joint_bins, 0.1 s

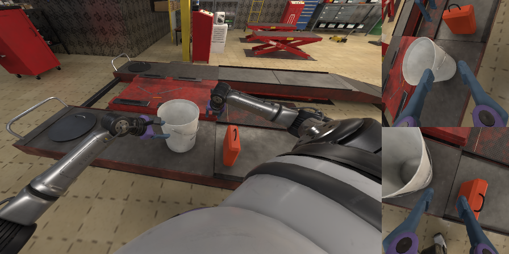R joints 18 61 -23 106 41 -84 69, 483 -471 381, 33 -24 -91, -67 -74 -5, 50. L joints 57 4 -69 80 -113 54 -46, 495 -173 435, 11 -73 -68, -92 18 -35, 52. Torso joints 22. Camera 105 -46 861, 56 -40 -72, -58 -81 0

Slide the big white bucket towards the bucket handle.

128 123 128 124 124 142 129 135 128 128 128 128 128 128 128 134 128
